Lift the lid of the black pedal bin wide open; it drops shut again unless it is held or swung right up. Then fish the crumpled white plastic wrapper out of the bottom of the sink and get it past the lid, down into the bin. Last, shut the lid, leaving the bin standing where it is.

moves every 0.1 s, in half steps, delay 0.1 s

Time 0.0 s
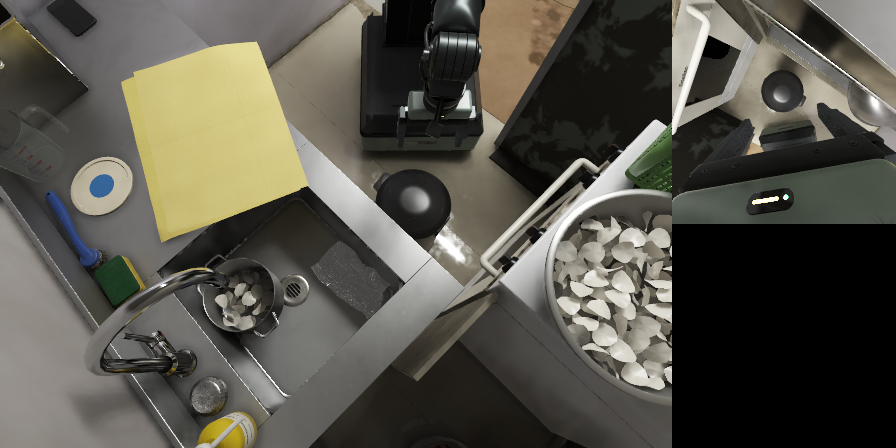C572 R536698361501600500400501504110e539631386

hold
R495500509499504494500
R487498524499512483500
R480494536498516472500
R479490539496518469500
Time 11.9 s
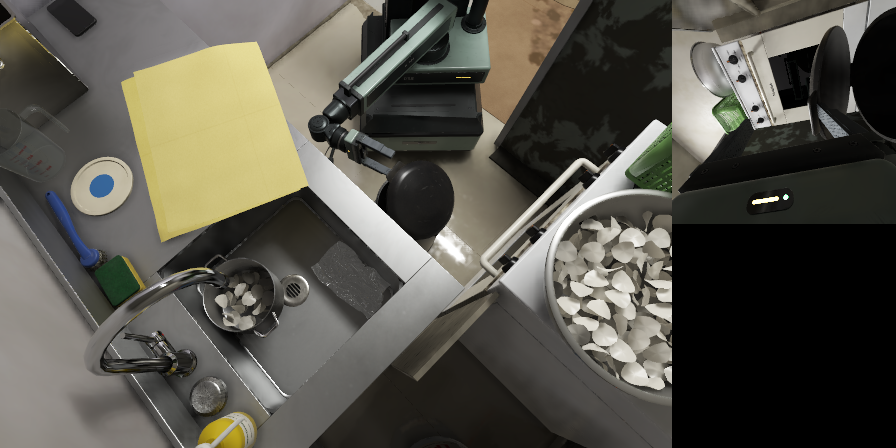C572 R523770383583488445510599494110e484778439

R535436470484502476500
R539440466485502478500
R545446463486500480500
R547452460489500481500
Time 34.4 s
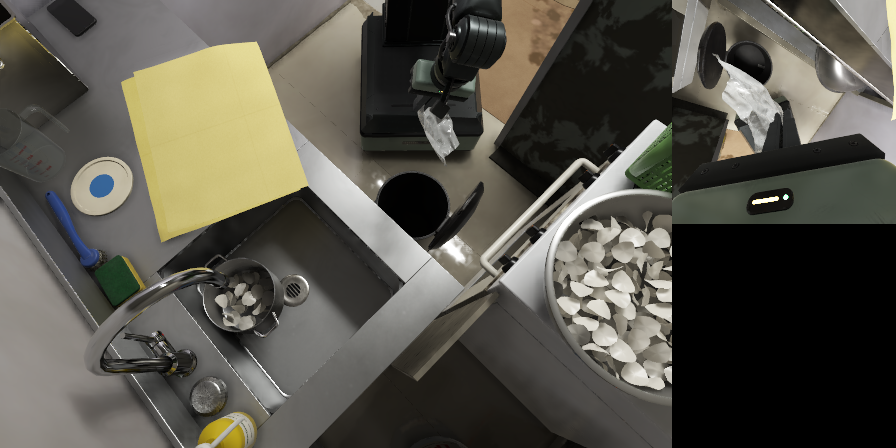C572 R531693380481595523403478509002e546627390

R500556500e496544506
R500556500e497544504
R500554500e499544503
R500554500e498544501
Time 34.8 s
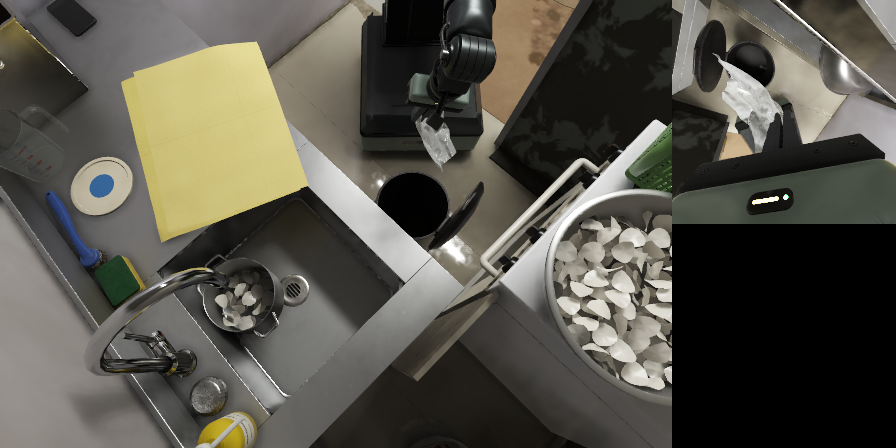C572 R531703380482596522403479509002e546637390

R500552500e500544500
R500556500e501544502
R500554500e501544502
R500554500e500544500
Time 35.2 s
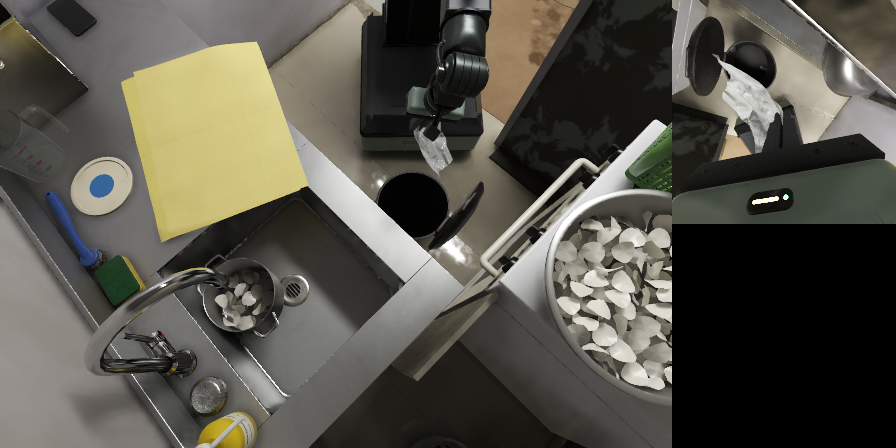C572 R531713380482596522403479509002e545647390

R501554502e500544500
R501554502e501544502
R500556500e500544500
R500556500e500544500
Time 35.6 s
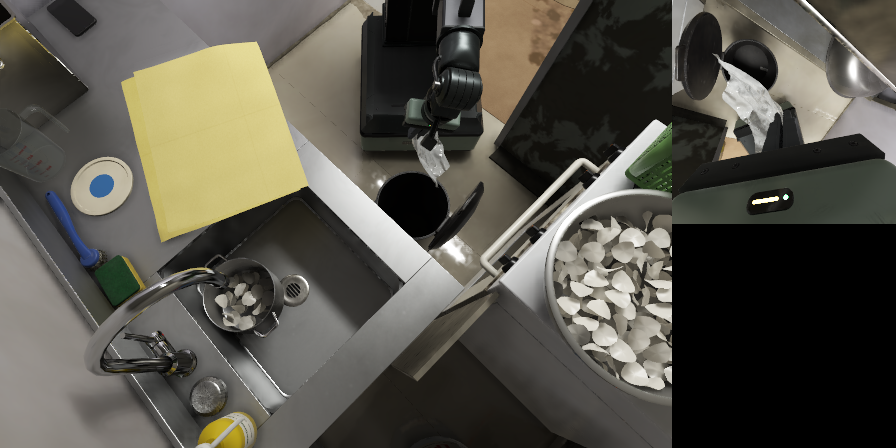C572 R531723380482596522403479509002e546657390

R500552500e500544500
R500552500e500544500
R500554500e500544500
R500556500e499544503
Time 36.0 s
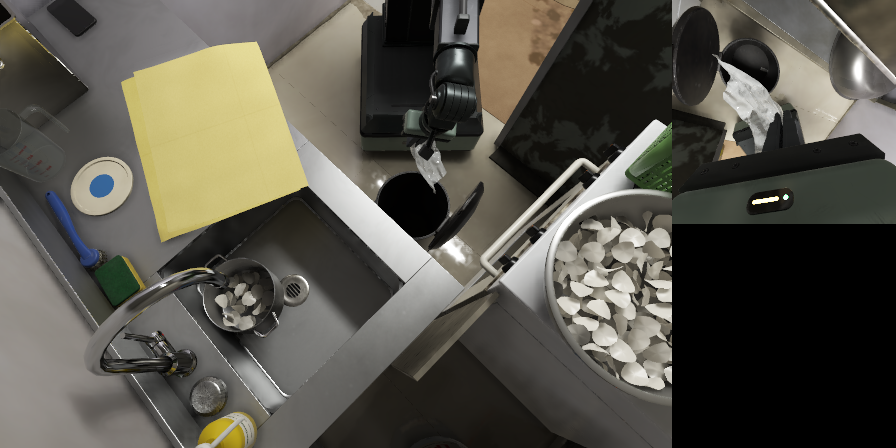C572 R531733380482596522403479509002e546667390

R500556500e499544503
R500556500e499544503
R501552502e502544499
R501552502e502544499
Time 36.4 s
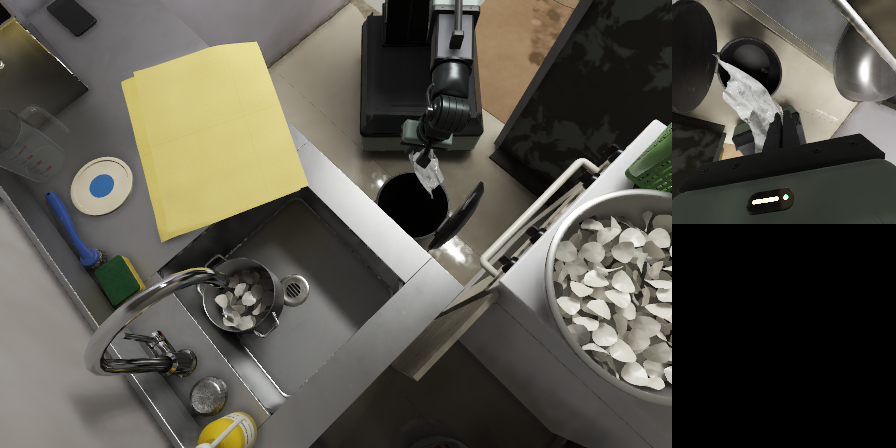C572 R531743380482596522403479509002e545677390

R500556500e498544501
R500554500e498544501
R500554500e500544500
R500554500e500544500
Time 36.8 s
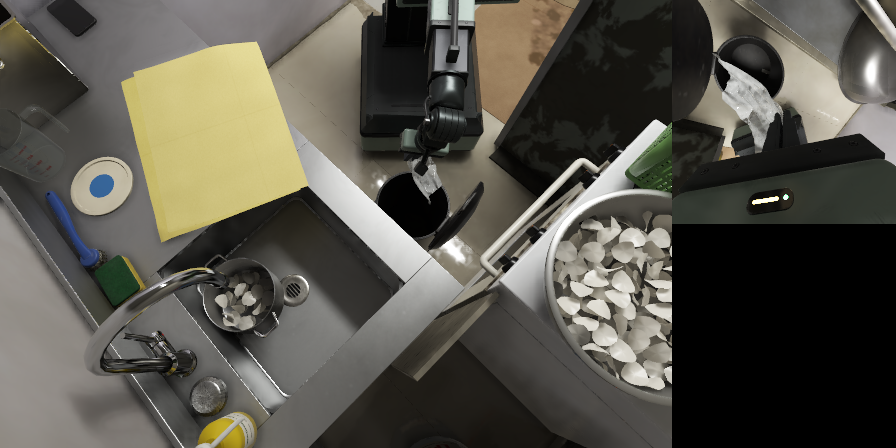C572 R531753380482596522403479509002e545687390

R500556500e500544500
R500554500e500544500
R500554500e500544500
R500554500e500544500
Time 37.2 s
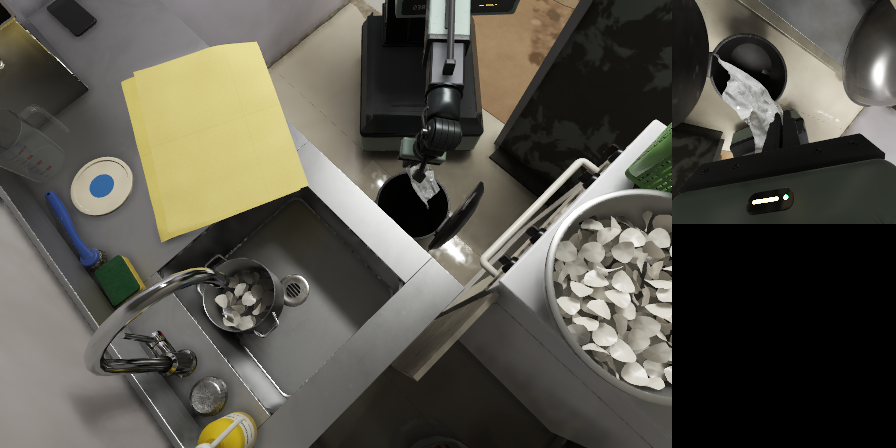C572 R531763380482596522403479509002e545697390

R501552502e500544500
R501554502e501544502
R500554500e500544500
R500550500e501544497
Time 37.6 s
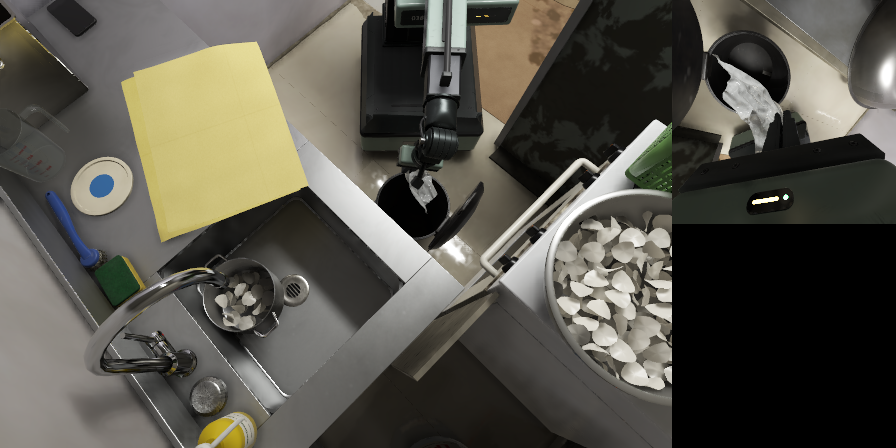C572 R531773380482596522403479509002e546707390

R500544500e504544494
R500536500e504538494
R500526500e503528496
R500516500e502516499
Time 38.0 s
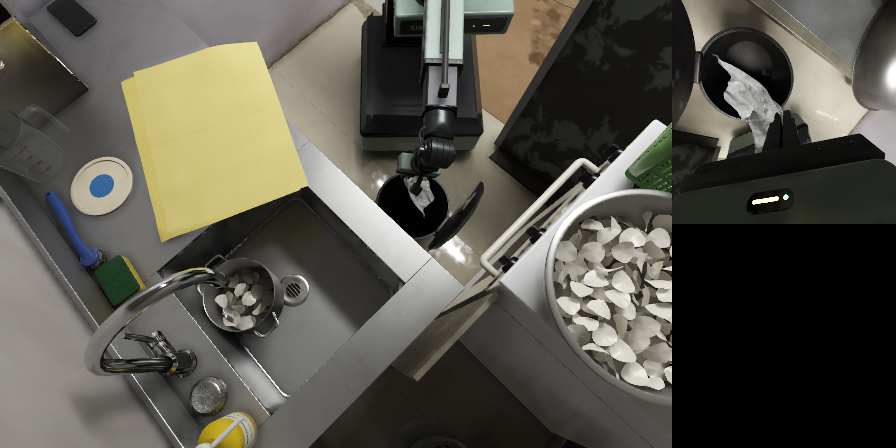C572 R531782380481595523403478509002e546717390

R500508500e502510499
hold
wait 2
R500504500
R500512500e500514500
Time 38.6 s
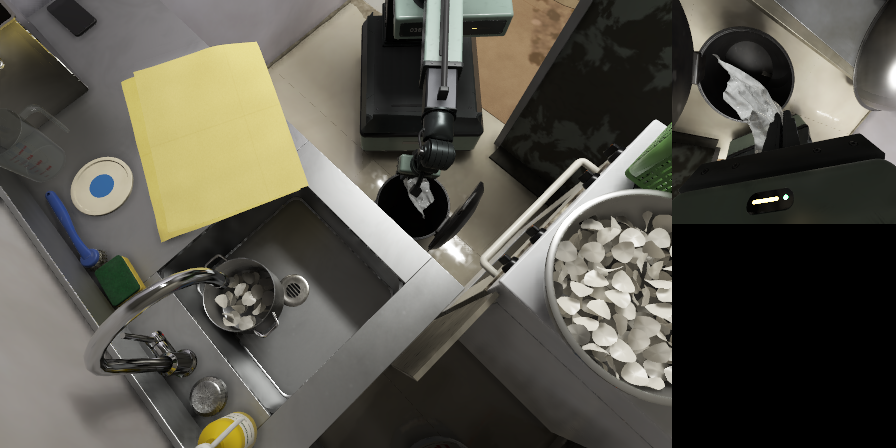C572 R531783380481595523403478509002e546719390

R500524500e500524500
R501536502e500536500
R501546502e499542503
R500554500e497544504
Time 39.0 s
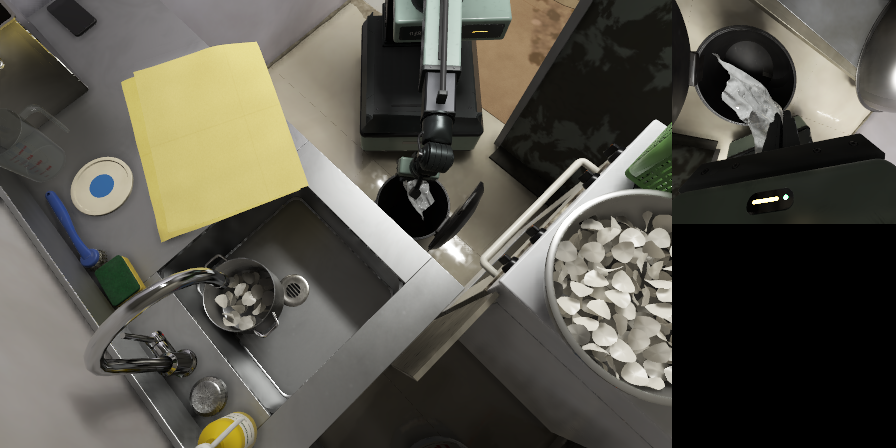C572 R531788380481595523403478509002e546724390

R500556500e497544504
R500556500e497544504
R500556500e498544501
R500554500e500544500
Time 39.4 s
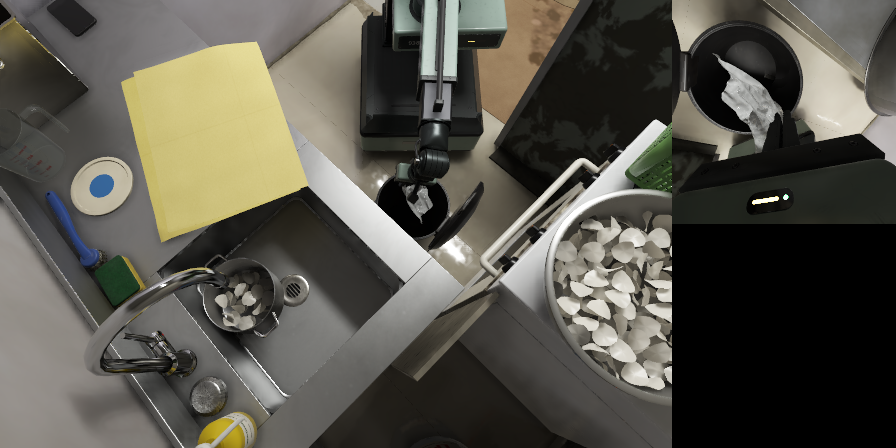C572 R531799380482596522403479509002e546734390

R500552500e502544499
R500556500e500544500
R500554500e500544500
R500556500e500544500
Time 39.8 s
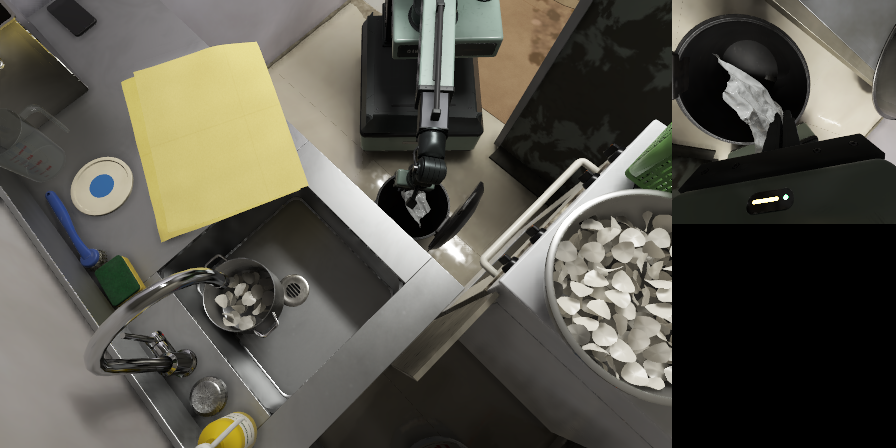C572 R531808380482596522403479509002e545744390

R500554500e500544500
R500554500e500544500
R500554500e500544500
R500554500e500544500
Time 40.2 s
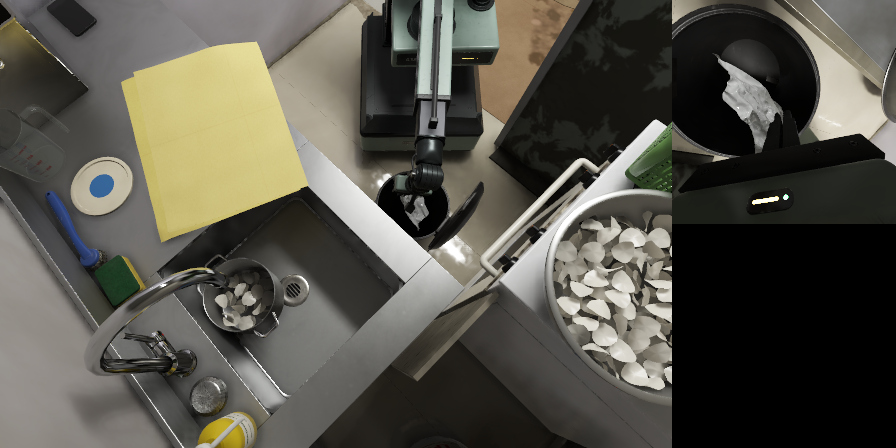C572 R531819380482596522403479509002e545754390

R500552500e502544499
R500544500e505544496
R500532500e504534494
R500514500e503516496
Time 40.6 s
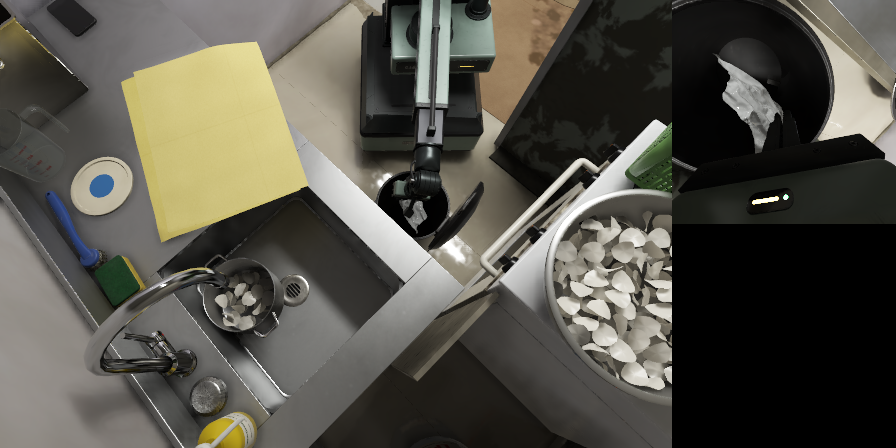C572 R531828380481596523403479509002e546764390

hold
hold
hold
hold
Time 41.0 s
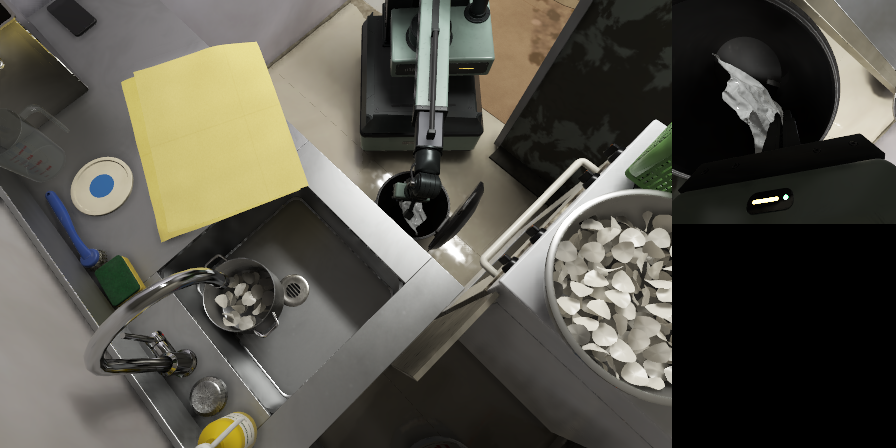C572 R531830380481595523403478509002e546766390

R500500500500500500540
R500500500500500500540
R500500500500500500540
R500500500500500500540
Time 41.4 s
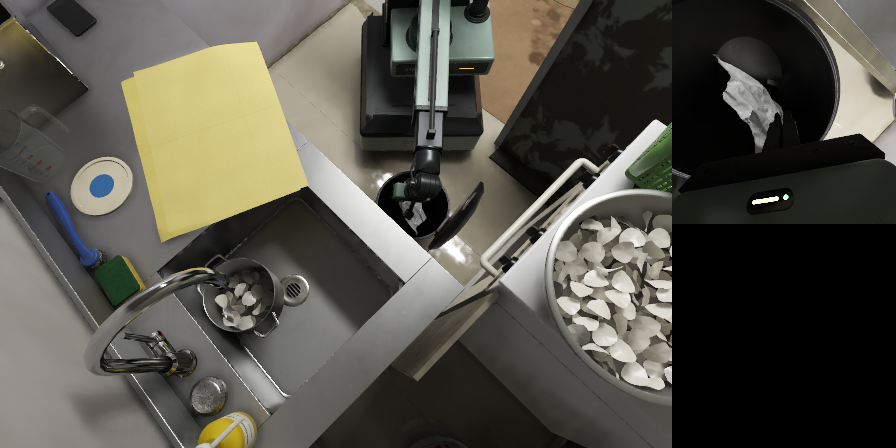C572 R531830380481595523403478509017e546766390

R500500500500500500532
hold
hold
hold
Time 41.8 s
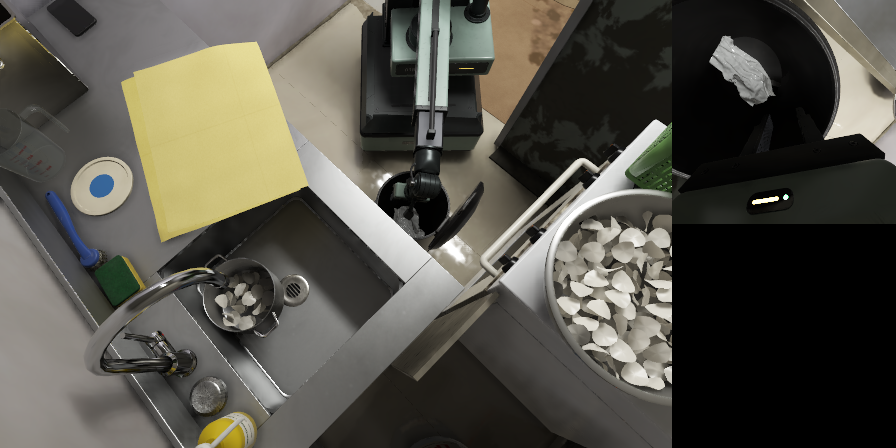C572 R531830380481595523403478509042e546766390

hold
hold
hold
hold
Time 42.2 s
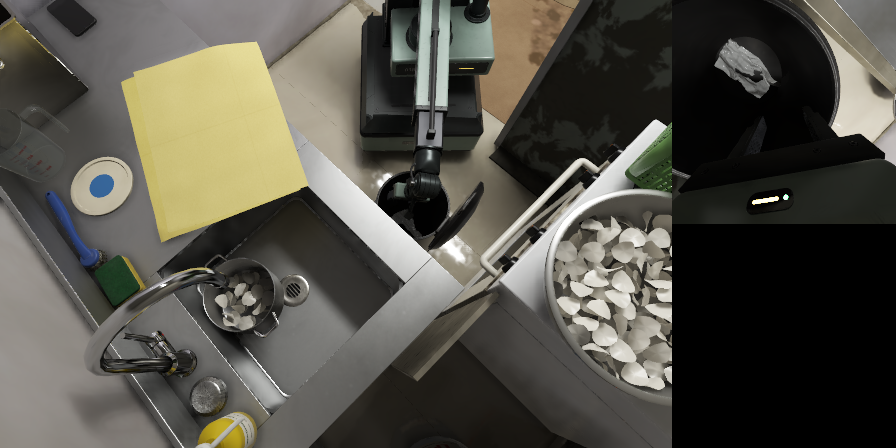C572 R531830380481595523403478509064e546766390

hold
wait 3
R514504507498510492500
R528508511499518483500
R533506513498522477500
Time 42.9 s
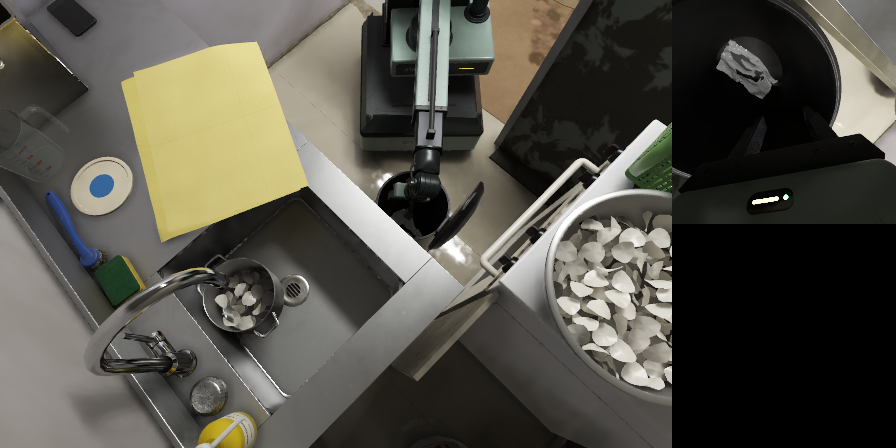C572 R532831380484596523403481512064e545766390

R534504511499524474500
R536500505498524472500
R535496499498524472500
R534492493498524472500
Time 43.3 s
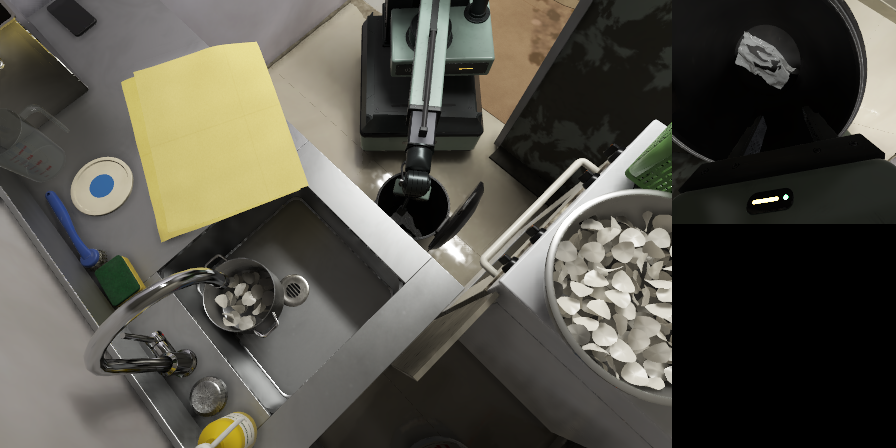C572 R539832382505597523404499528064e539766392

R532488487500524471500
R527484483499524470500
R525480477497524470503
R521476474498524472500
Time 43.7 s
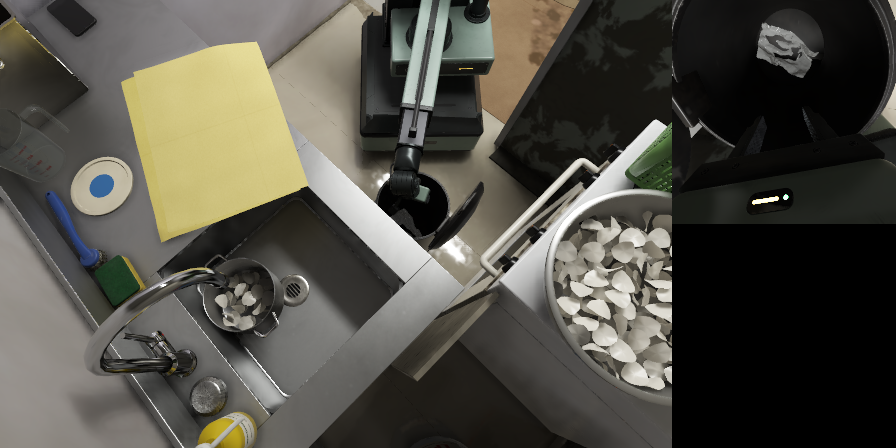C572 R546829380529594519413518545064e532766392

R517472476500522471511
R514466478499522470500
R513464481499522470509
R511460486500522471500
